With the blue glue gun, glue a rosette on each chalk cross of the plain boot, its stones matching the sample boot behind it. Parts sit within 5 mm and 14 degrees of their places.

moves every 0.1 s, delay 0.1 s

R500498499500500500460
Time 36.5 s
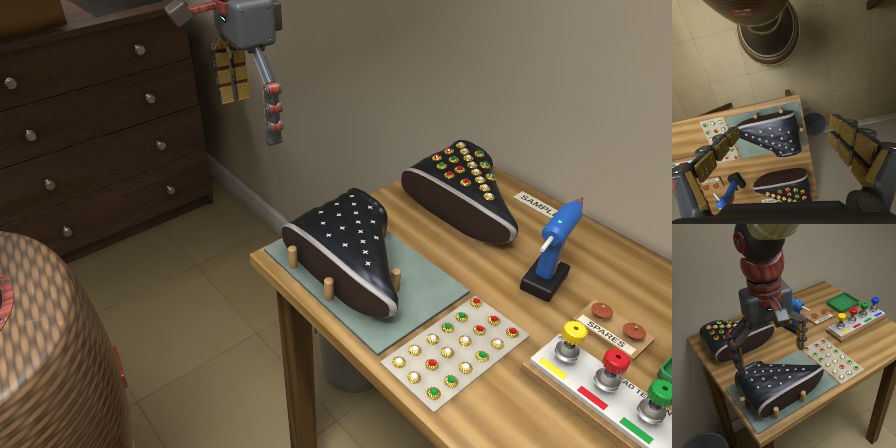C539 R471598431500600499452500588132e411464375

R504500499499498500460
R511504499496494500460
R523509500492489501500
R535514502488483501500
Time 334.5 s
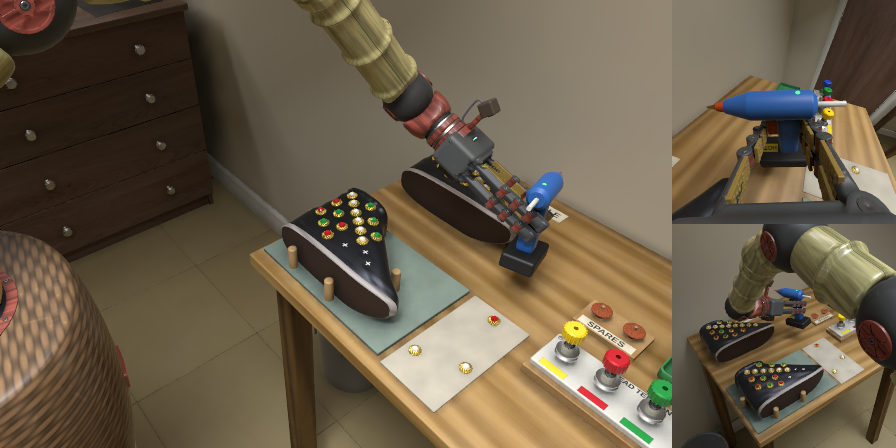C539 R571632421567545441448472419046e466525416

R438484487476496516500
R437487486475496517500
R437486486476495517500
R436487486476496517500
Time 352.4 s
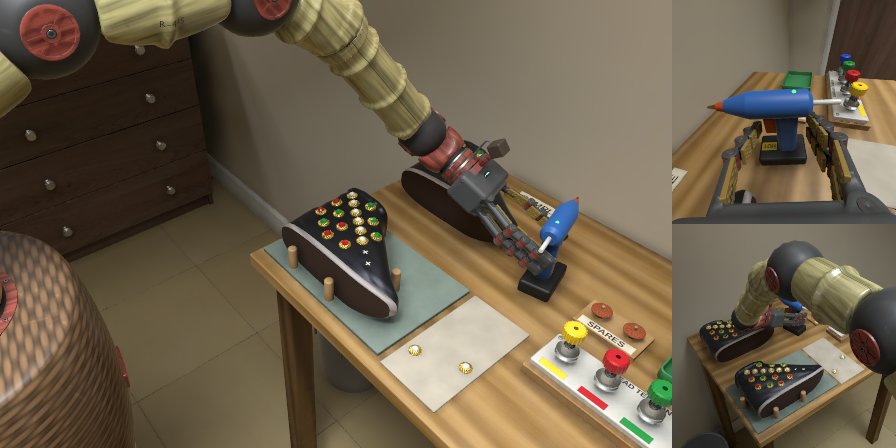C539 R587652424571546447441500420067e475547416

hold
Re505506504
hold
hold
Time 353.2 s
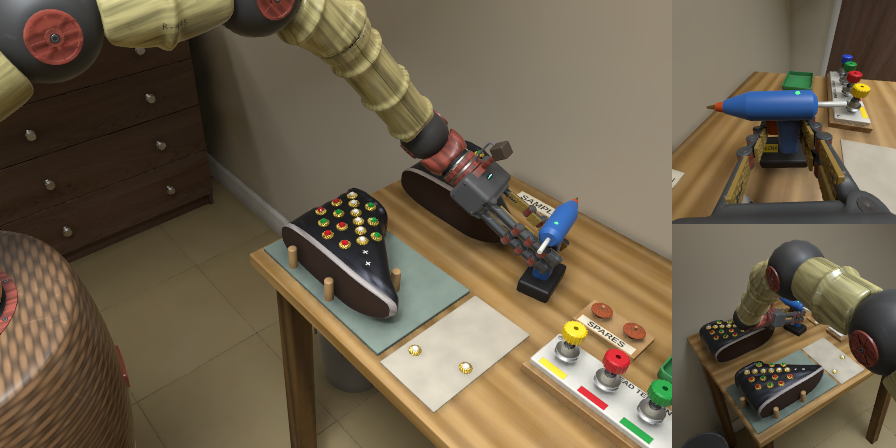C539 R587651423571546447441498419046e474544416

R482455495491498507500
R469456491486497510500
R456465487481496513500
R449476485477495515500
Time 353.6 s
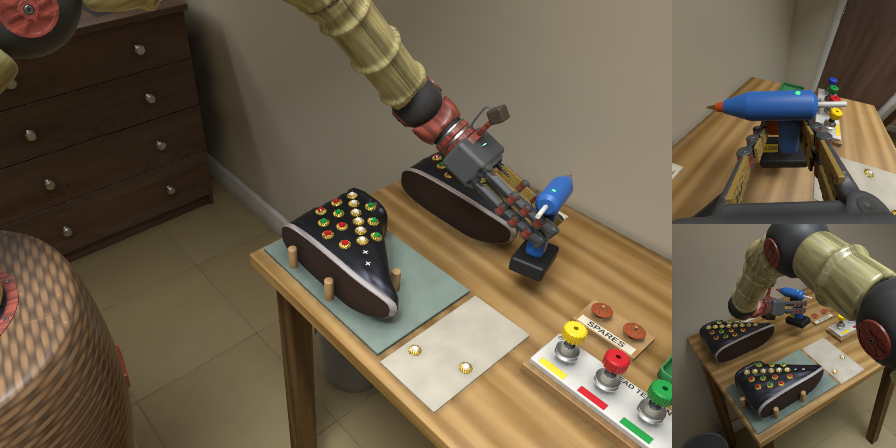C539 R576634421568545442446477419046e467526415

R445484485476496516500
R444487484476496517500
R444487484476496517500
R443488482476496517500
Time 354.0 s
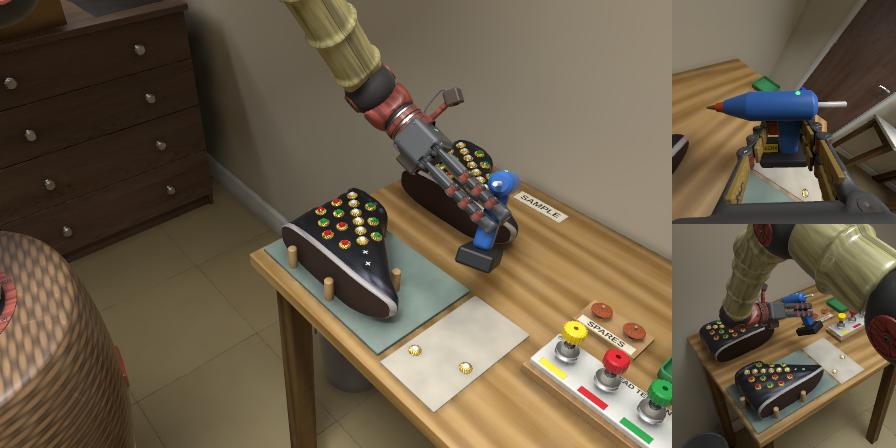C539 R553627415563540433463439430046e458516418

R441489482476496516500
R440492483477496516500
R439496483478496516500
R444500484480496513500
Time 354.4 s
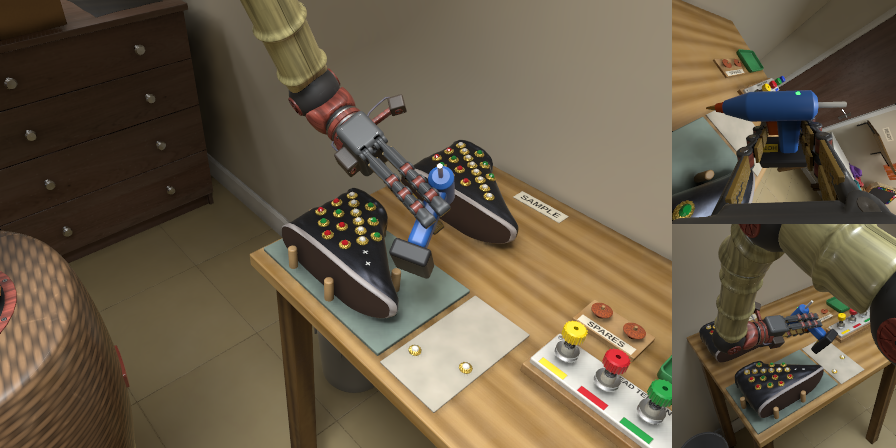C539 R527624409559530426486413453046e449511422

R453503486484497511500
R466504489489499508500
R479503492493500505500
R490503495
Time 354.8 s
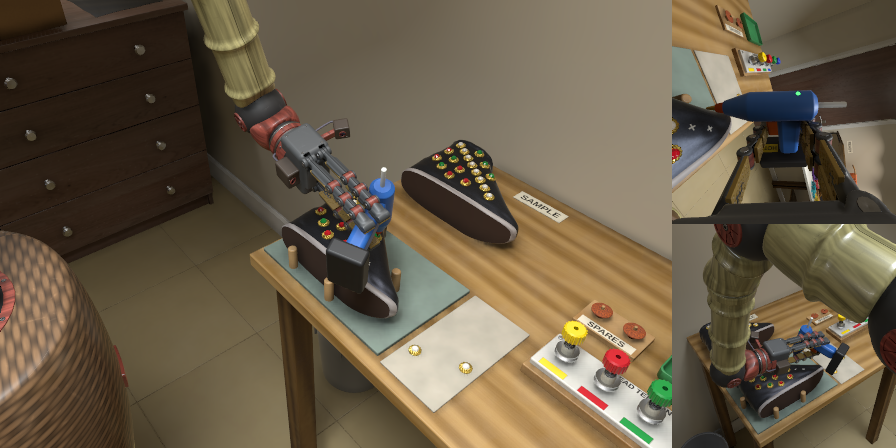C539 R509625404559523423501404472046e443512426

R496502497
hold
R499499499
hold
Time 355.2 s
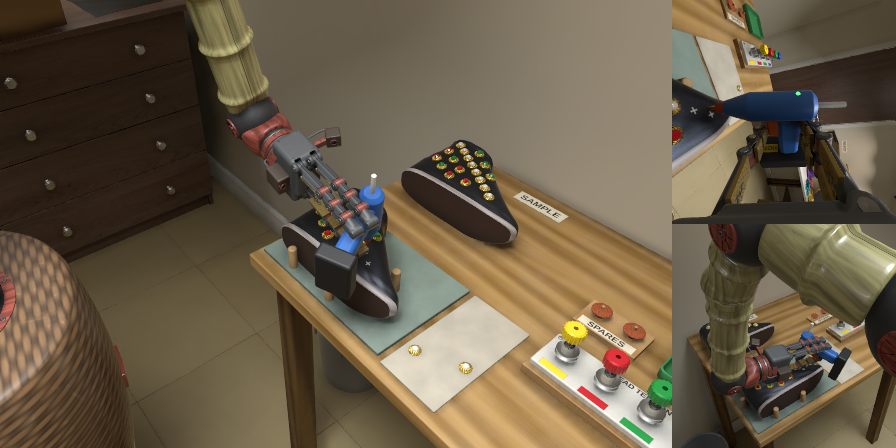C539 R507627404558523422502404473046e443513427

hold
R500501498
R499503497499500500490
R499502497
hold
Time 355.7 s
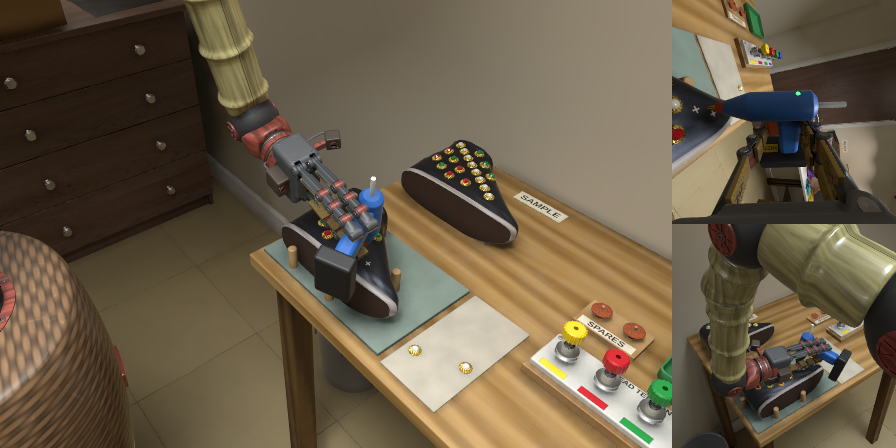C539 R507628403558522422502403474046e444515428

hold
R499498498
R499498498500500500490
R500498499500500500490
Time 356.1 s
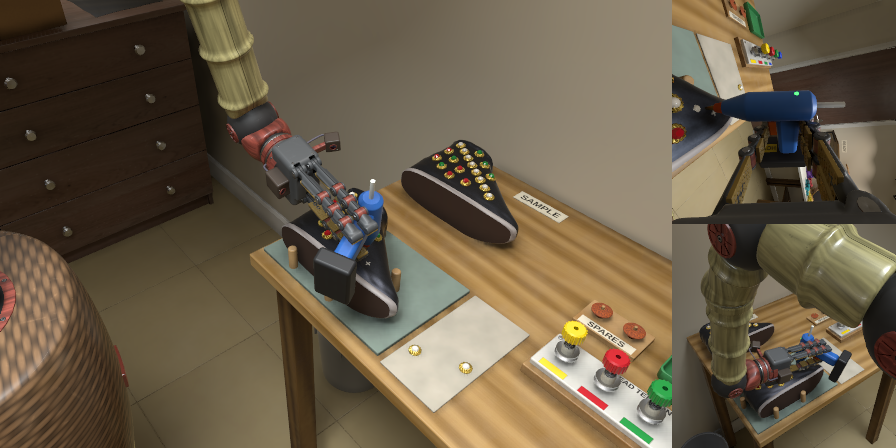C539 R507628403558522422502403474041e444514427

R500498499500500500490
R499498499500500500490
R499498498500500500490
hold
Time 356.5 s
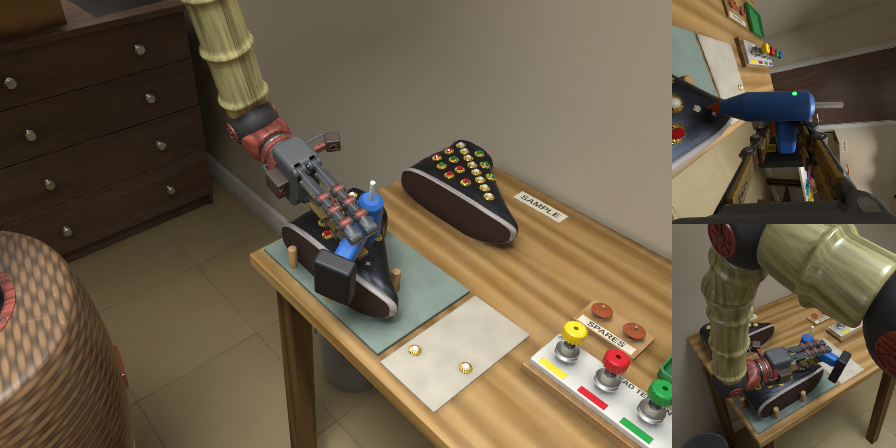C539 R507628403558523422502404474038e444514427

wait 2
R500497499500500500510
R500496499500500500505
R499494499
R499492499
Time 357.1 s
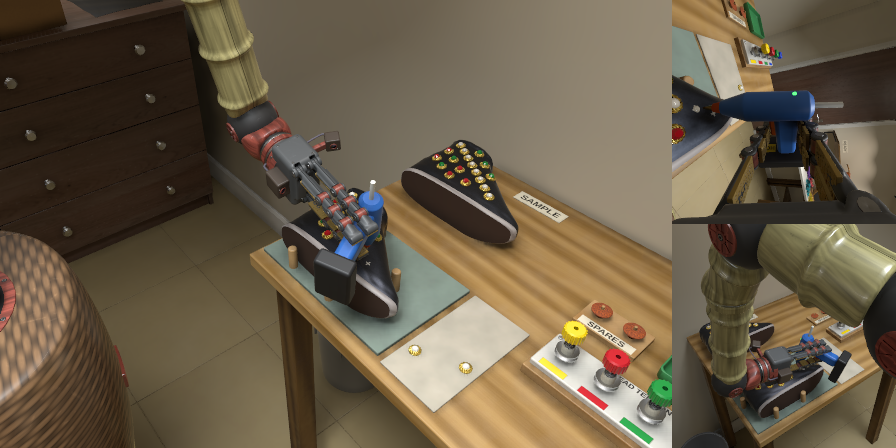C539 R507628403558523422502404474038e443514427

R499488499
R502486499
R515489503504501497500
R532493508509502493500
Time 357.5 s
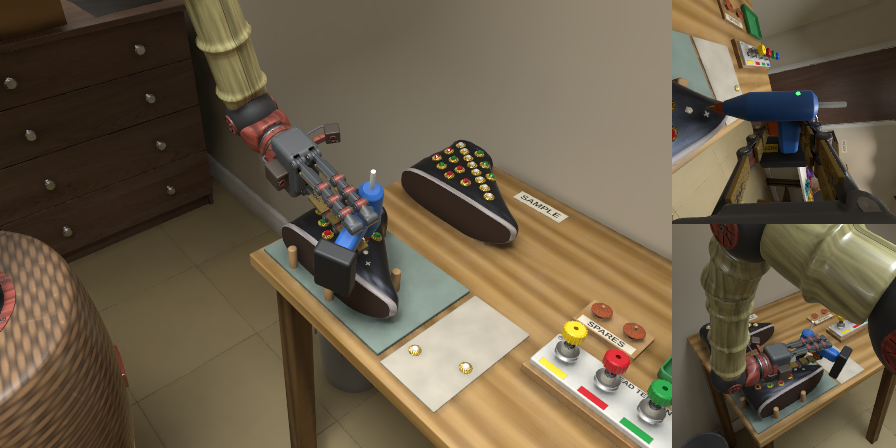C539 R508624403559523422502404473046e443510425

R548496512514504489500
R559499515519505486500
R564503517522505483500
R563505517524505482500
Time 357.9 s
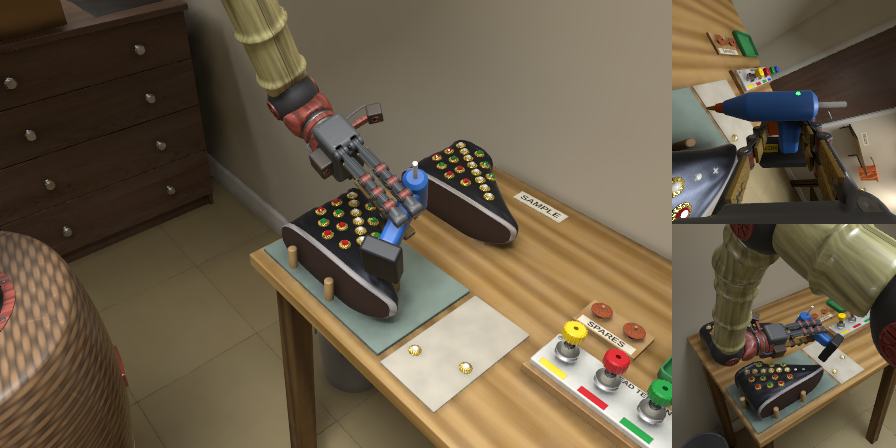C539 R531623409558531424482414452046e453514421

R561507517525505481500
R561509517525505481500
R560510517525505481500
R560511517525505481500
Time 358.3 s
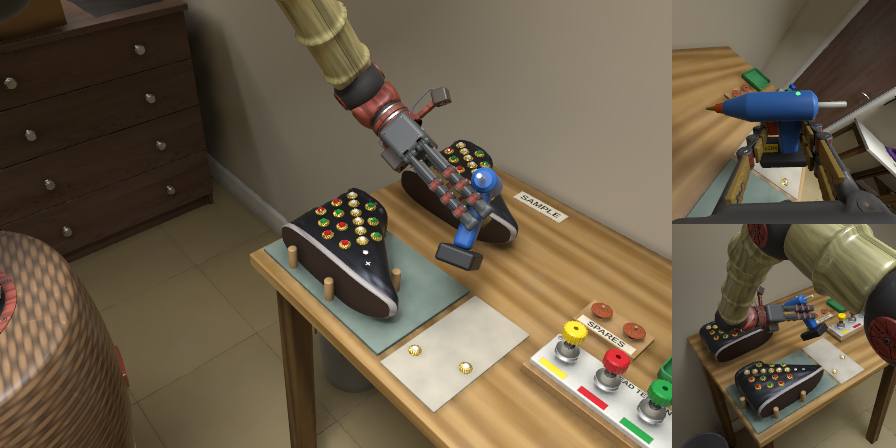C539 R558628417561540431456446429046e463523418

R557517516524505481500
R552524515523504482500
R539535511519503486500
R524541507514502490500
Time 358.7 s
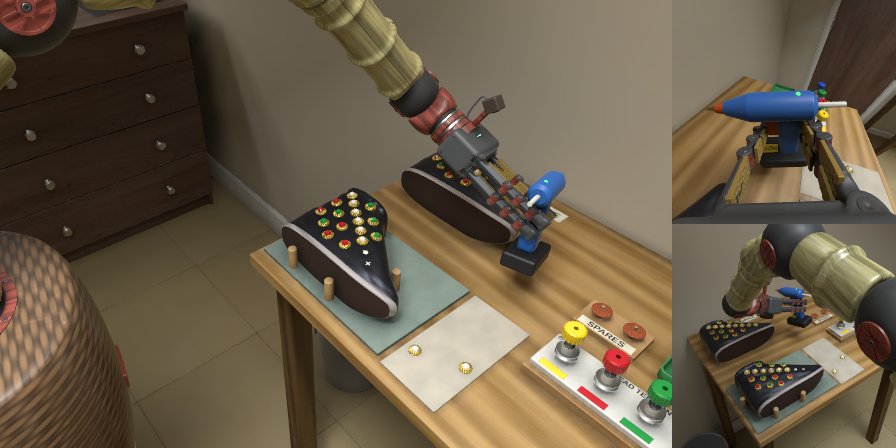C539 R582638423567545440439486422046e473539417

R511535503508501493500
R503524501504500496520
R499510500
R498502499
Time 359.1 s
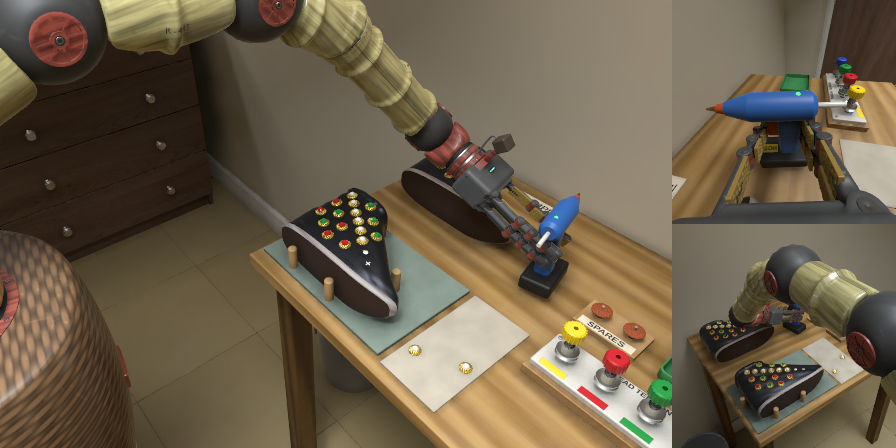C539 R587652425569545444437499422046e475550417

hold
hold
hold
hold
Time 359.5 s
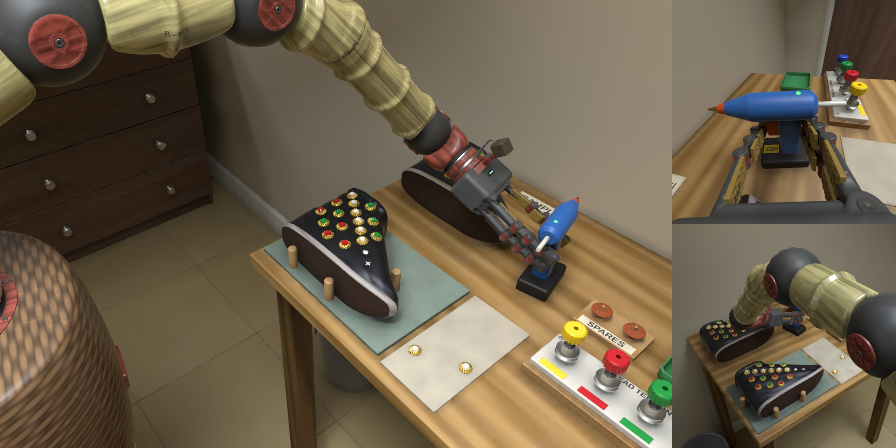C539 R587652425569545444437500422061e475550417

hold
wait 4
R499498499
Re503503502
hold
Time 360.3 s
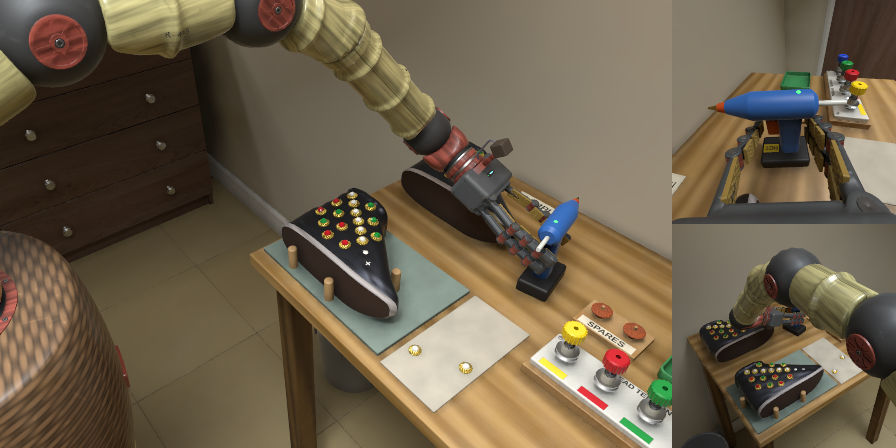C539 R587652425569545444437499422066e475550417

hold
hold
R493494503
R485489509
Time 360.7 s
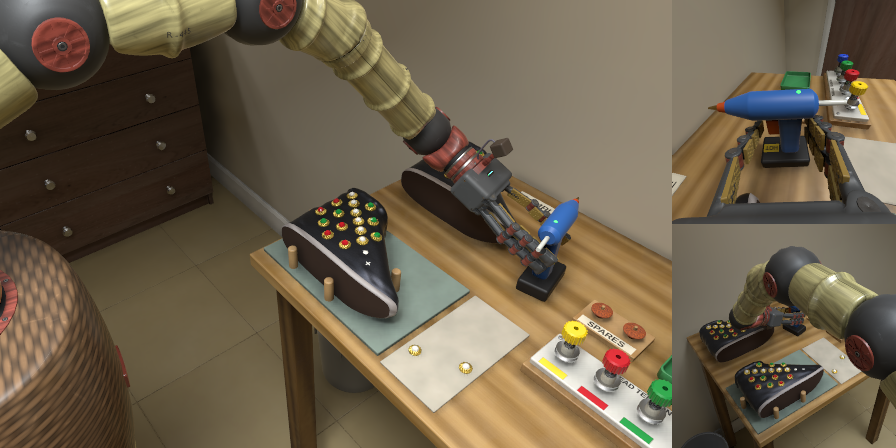C539 R586652426569545444438499422066e475549418

R477484515501500500500
R473482517501500501460
R473485508503500504460
R477491494505500507460
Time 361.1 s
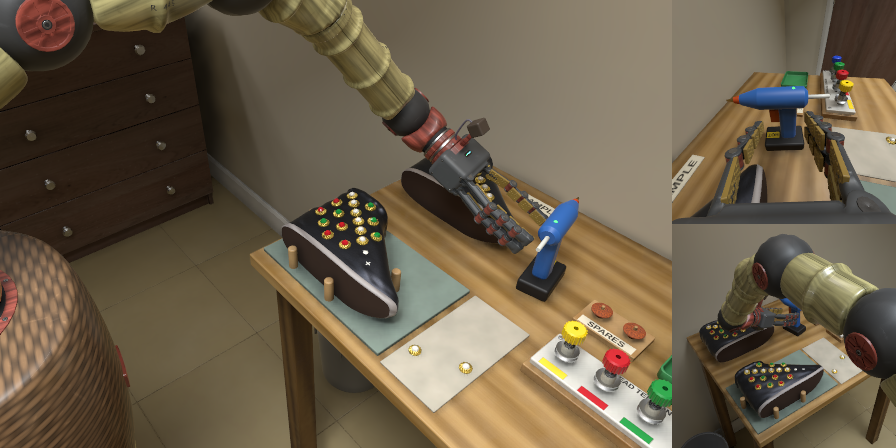C539 R576646432569548446438500421066e469539421

R481498475509500513500
R481504460512499518464
R480506451515499521500
R477508446517499523500
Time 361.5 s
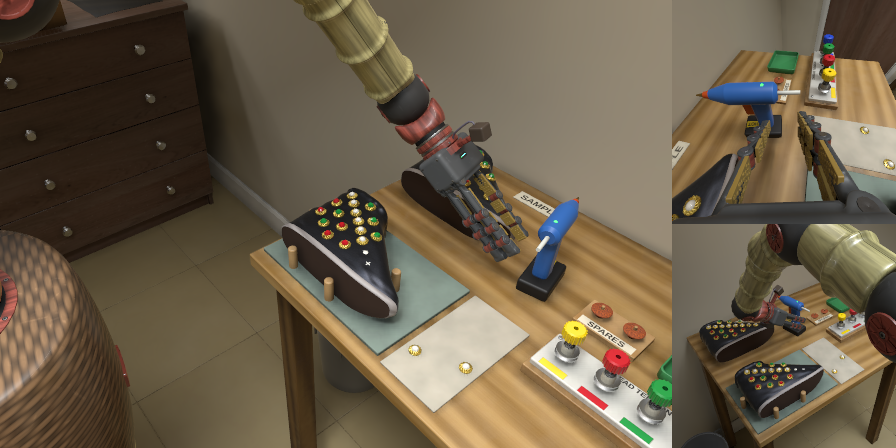C539 R567647418556571456439499420036e469520408

R476508445517499524500
R477507446517499524500
R479508449516499523500
R481508452515499521500
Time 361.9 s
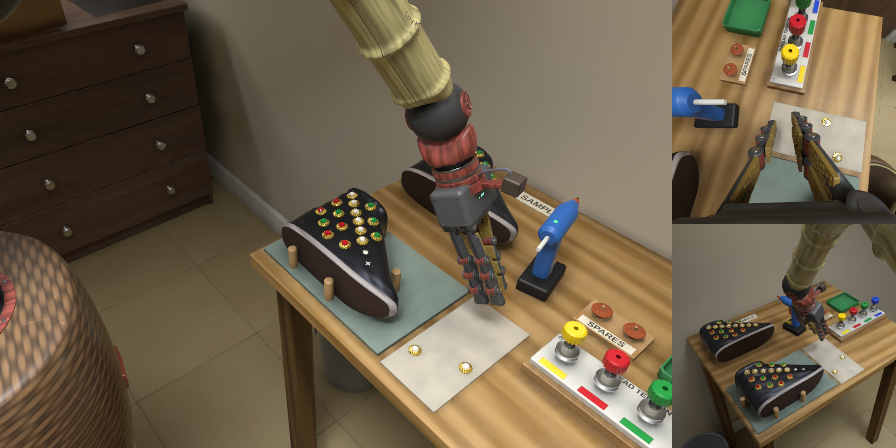C539 R556651395528593478441498419025e472506386

R482513457514499519500
R483519461513499518500
R487521471510499514500
R493518483507500508500
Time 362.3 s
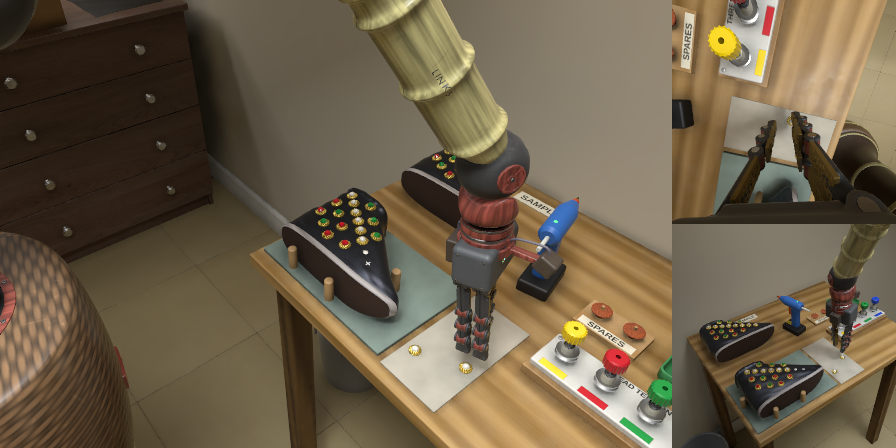C539 R549659379504600497443499418025e480509370

R496511493503500504500
R497505498
R499500500
R499499500
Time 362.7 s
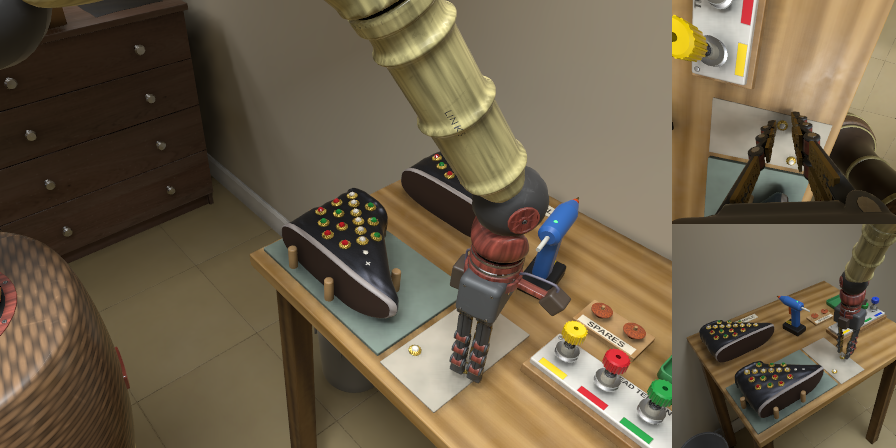C539 R548663378500600500443500418025e482512368

hold
hold
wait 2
R498498501
R498498502
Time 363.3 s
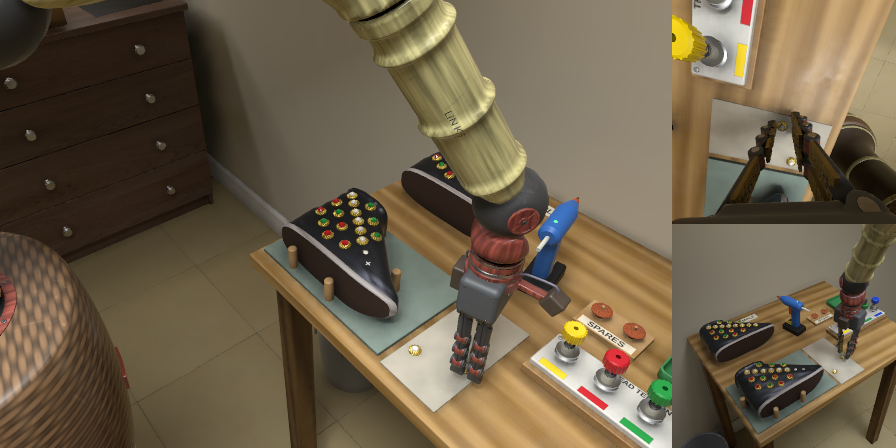C539 R548663378500600500443500418025e482512368

R498498502
hold
hold
hold
R500502501
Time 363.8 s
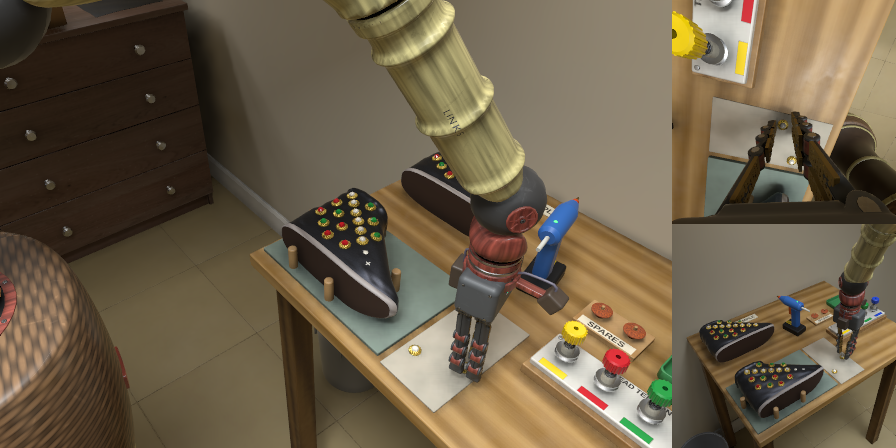C539 R548663378500600500443500418025e482512368

R500506501
R499507501
R498504501501500500490
R498501501
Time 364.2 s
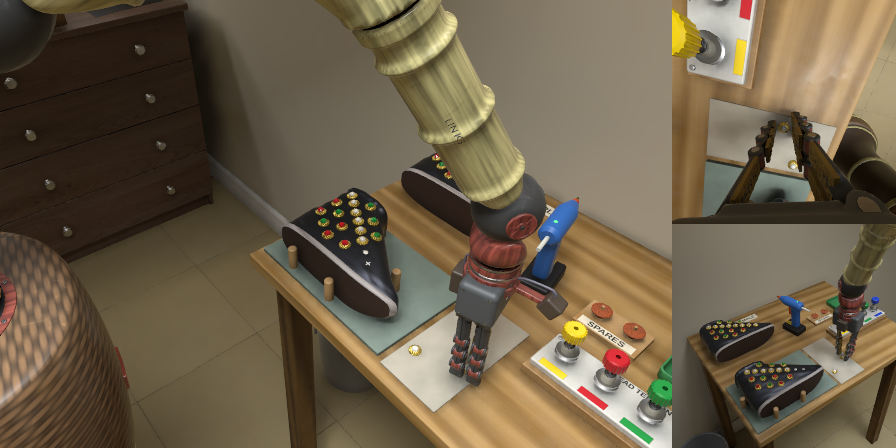C539 R548666379500600500443500418025e483514368

R499500500
hold
hold
hold
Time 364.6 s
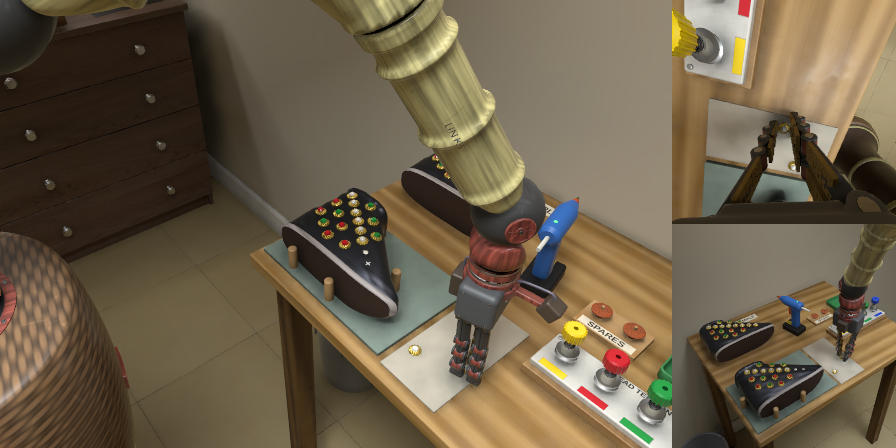C539 R548667379500600501443500418019e483515368

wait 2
R498489501
R497479502
R492466507
R486458514500500501500
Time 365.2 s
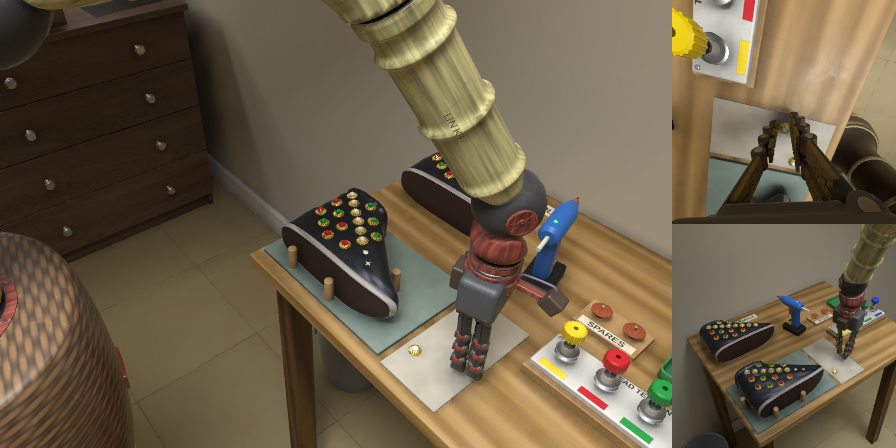C539 R548661379500600501443500418019e480509369

R480454523500500502500
R473456531500500504500
R466464539500500504500
R462473544501500504500
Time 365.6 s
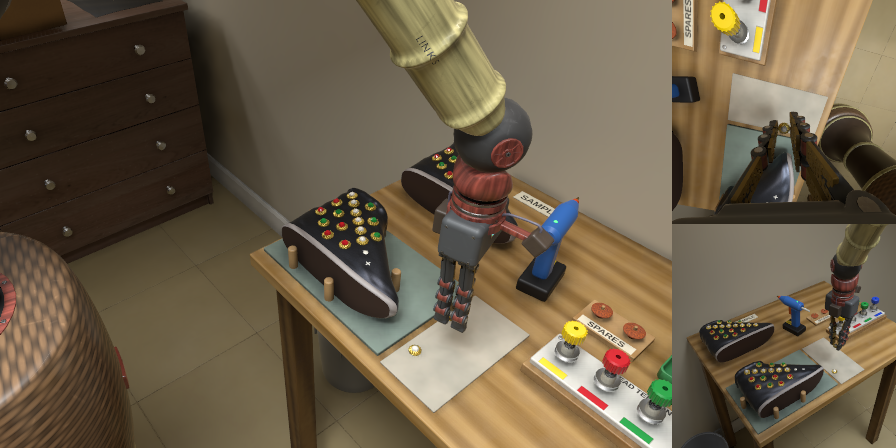C539 R538643390498600500443499418019e468495374

R459484546501500504500
R459493546501500505500
R462502542501500504500
R469507535501500503500
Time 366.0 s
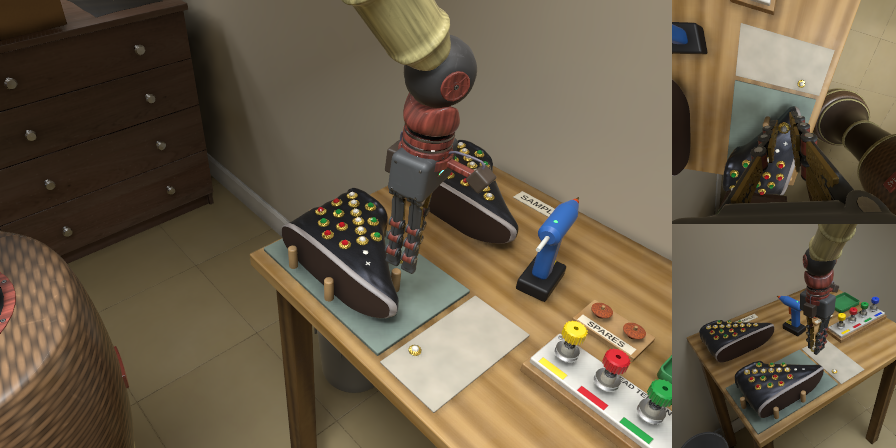C539 R522637410492600501443496418019e460491384

R478510523
R487511512501500502500
R494508504
R498504500
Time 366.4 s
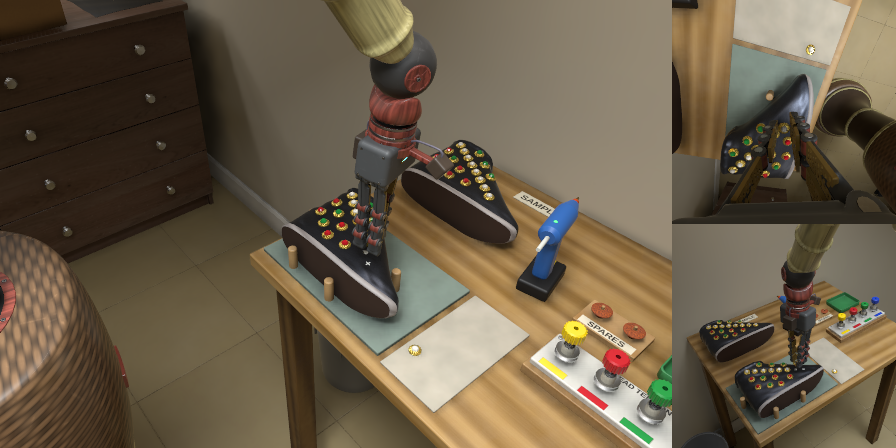C539 R514642419490599501443495418019e460493389

hold
hold
hold
hold
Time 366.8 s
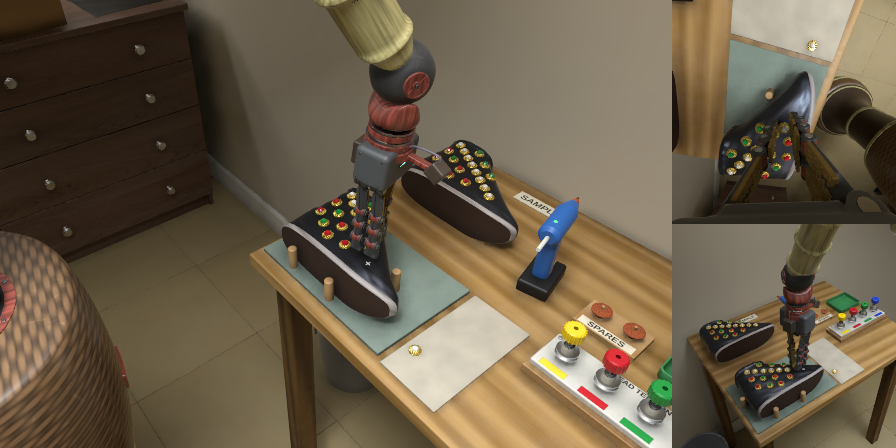C539 R513643419489599502443495418019e460493389

hold
R501499498
R501499497
hold
hold
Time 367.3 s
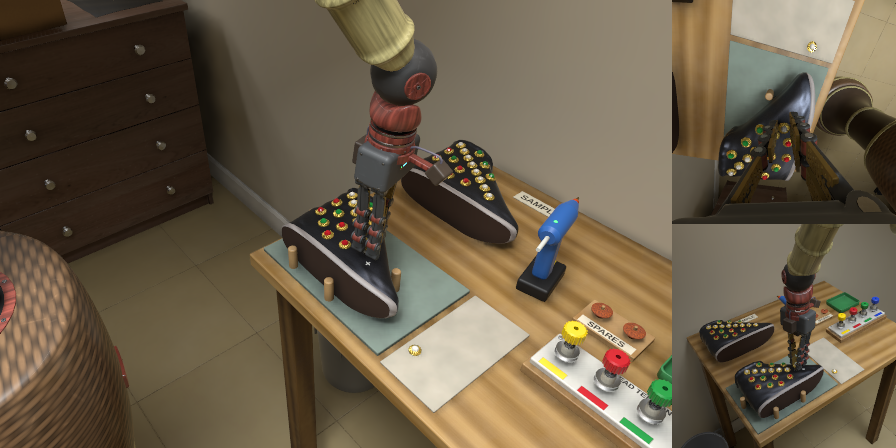C539 R514643419489599502443495418019e460493389

hold
R498502500
R498505500
R498506499
R499504499501500499510
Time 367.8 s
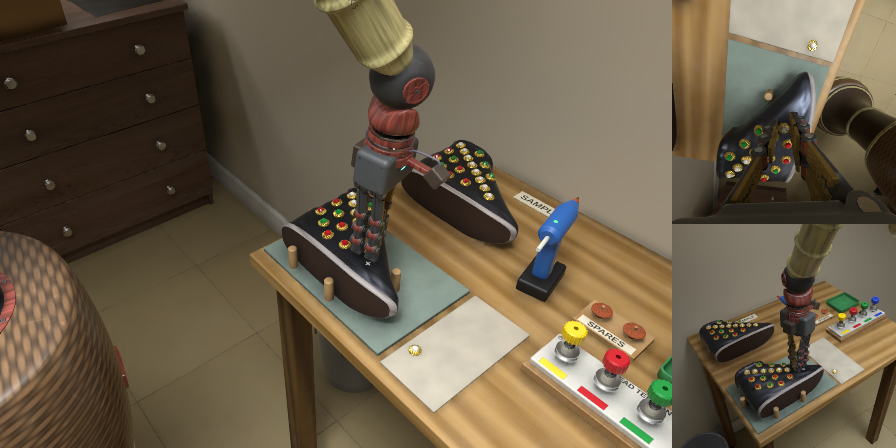C539 R514645419489599501443495418019e461494389

R499502499501500499505
R499499499500500500500
R499499499
hold
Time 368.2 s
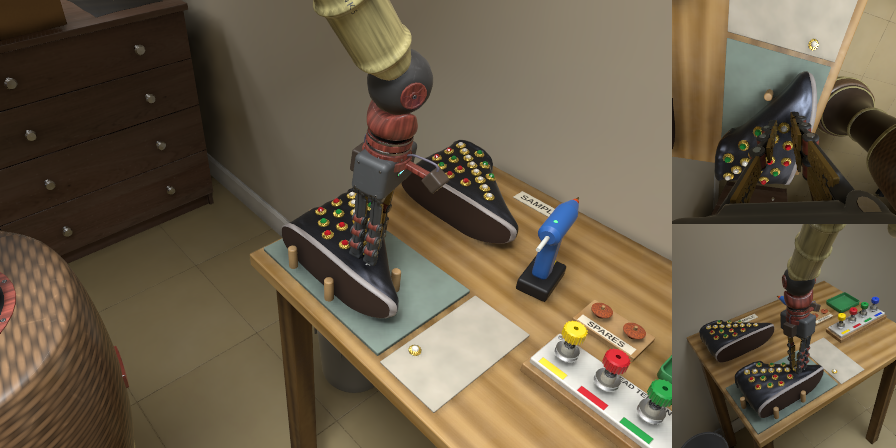C539 R513646419490599502443496418029e461495389

hold
hold
hold
hold
R501489499
